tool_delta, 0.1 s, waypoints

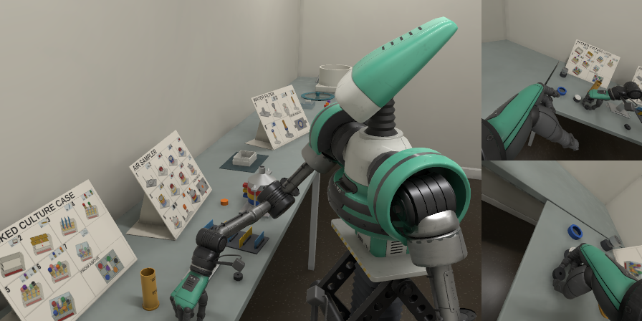R -126 813 921, 2 100 1, -58 2 -81, 10, tips 15 29 124, 16 65 125, 6 43 69, -10 40 60, -21 40 55. L 20 646 688, -13 57 81, 99 1 16, 68, tips 15 9 124, 15 -103 125, 6 -44 74, -10 -40 66, -21 -39 60. Base. Camera 828, 0 36 93, 100 1 0

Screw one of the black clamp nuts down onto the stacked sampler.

R489462423500499520490t501512497i502488496m500500495r499502496l500501497 L514500491499499499501t500500500i500500500m500500500r500500500l500500500 B500500500
